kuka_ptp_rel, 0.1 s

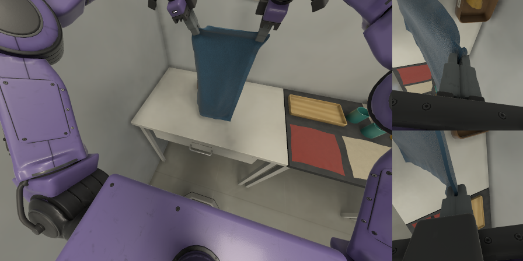R joints 138 -7 34 42 -2 -89 -35, 664 -42 1268, 43 4 -90, 90 -2 43, 3. L joints 143 20 32 60 3 -77 -61, 666 191 1261, 40 -35 -85, 91 1 42, 5. Torso joints 773. Base. Head 17 58. Camera 116 21 1474, 51 15 -85, 29 -96 0

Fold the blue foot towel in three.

R: PTP_REL {A1 -0.08, A2 -0.01, A3 0.00, A4 -0.19, A5 -0.01, A6 -0.09, A7 -0.04}
R: GRIP(0.5)
L: PTP_REL {A1 0.01, A2 0.06, A3 -0.01, A4 0.02, A5 -0.02, A6 0.02, A7 -0.05}
L: GRIP(0.0)
